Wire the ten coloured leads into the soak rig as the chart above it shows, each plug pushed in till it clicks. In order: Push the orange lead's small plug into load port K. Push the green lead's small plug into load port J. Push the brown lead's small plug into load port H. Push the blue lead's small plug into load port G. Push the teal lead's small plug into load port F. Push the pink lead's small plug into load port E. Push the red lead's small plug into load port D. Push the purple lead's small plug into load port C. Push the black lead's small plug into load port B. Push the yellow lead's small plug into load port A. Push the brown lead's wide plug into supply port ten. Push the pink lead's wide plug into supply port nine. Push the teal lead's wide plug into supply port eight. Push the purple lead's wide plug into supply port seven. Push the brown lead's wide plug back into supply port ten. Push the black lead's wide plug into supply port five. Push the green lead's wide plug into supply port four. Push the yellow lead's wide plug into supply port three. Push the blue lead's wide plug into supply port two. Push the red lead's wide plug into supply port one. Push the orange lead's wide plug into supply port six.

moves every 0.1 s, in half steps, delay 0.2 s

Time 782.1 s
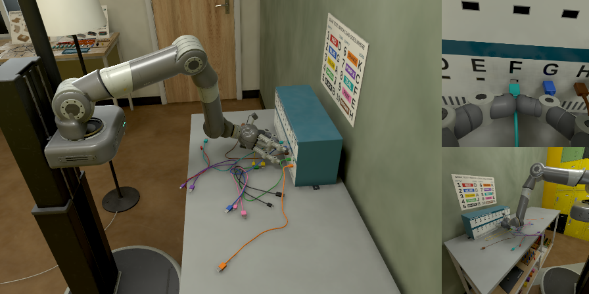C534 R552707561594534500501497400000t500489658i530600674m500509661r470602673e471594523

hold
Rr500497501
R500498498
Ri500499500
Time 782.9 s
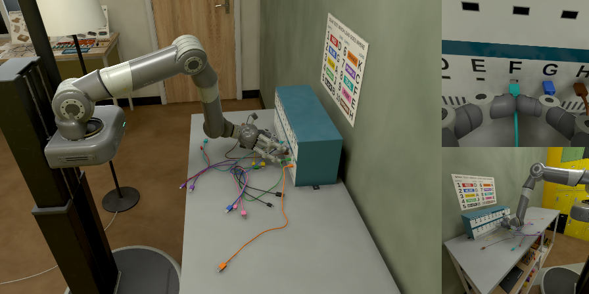C534 R552707561594534500502497400000t500489658i530594676m500509661r470595676e471594522

R506498499t500506497m500489494
Rt500507496m500488493
Rt500508495m500487492
Rt500509495m500485491
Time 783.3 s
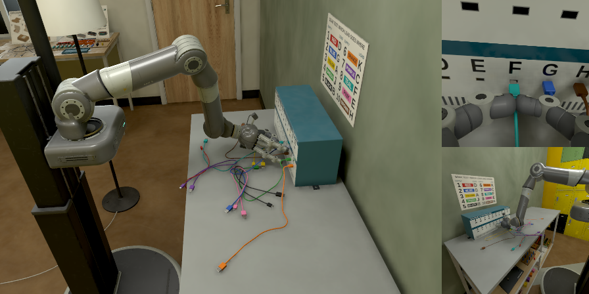C534 R552707561594534500502497400000t500489658i530594676m500509661r470595676e471594522

Rm500484490
hold
R504498499
R502498500
R500498498
R498498498
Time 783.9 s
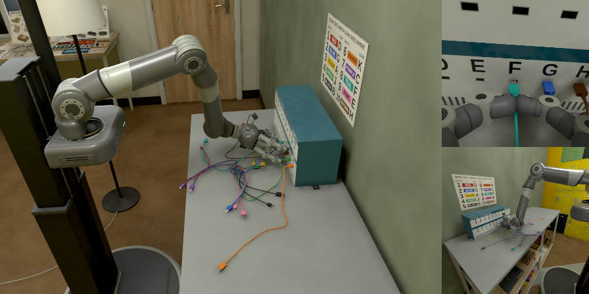C534 R552707561594534500501497400000t500489658i530594676m500509661r470595676e471594522

R498498498
hold
hold
R500500498
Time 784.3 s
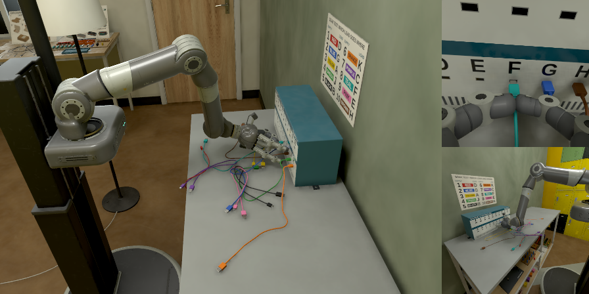C534 R552707561594534500502497400000t500489659i530594676m500508662r470595676e471593522

hold
hold
hold
R502500498
R502500500
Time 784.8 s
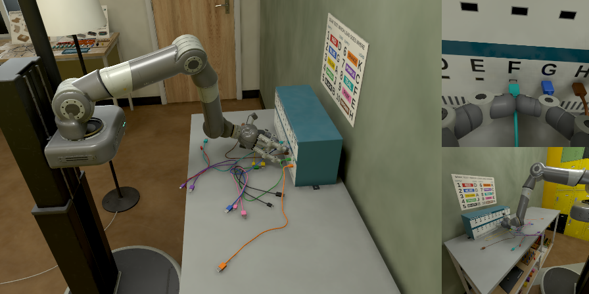C534 R552707561594534501502497400000t500489659i530594676m500508662r470595676e471593522

R504500499
R506500499
R506498499
R506496501
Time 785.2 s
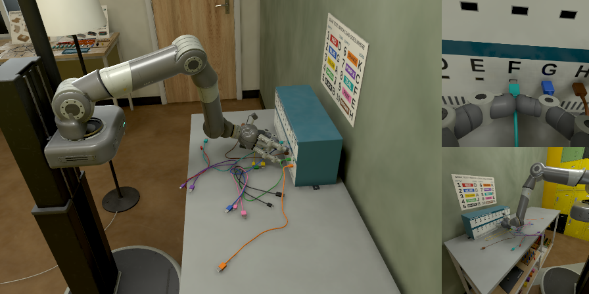C534 R552707561594534500502497400000t500489659i530594676m500508661r470595676e471594522

R508496500
R508496500
hold
hold
